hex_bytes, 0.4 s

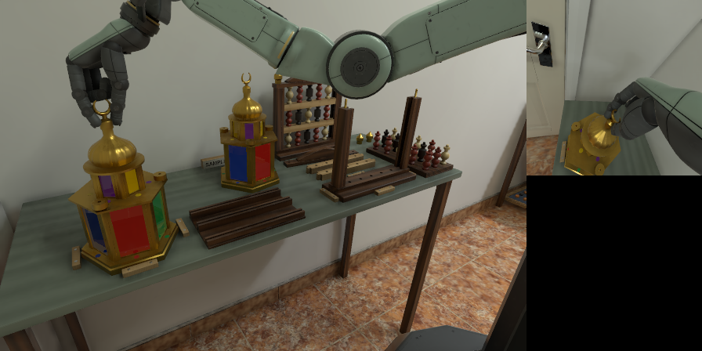R -281 148 552, -1 98 -19, -100 0 5, 0, tips 6 44 148, 34 65 150, 8 54 84, -13 50 75. Base. Camera 423, 0 43 90, 100 1 0

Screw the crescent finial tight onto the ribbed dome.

800800800800800800FFF8427DF7EB7C98207FE800800800800800800800800800
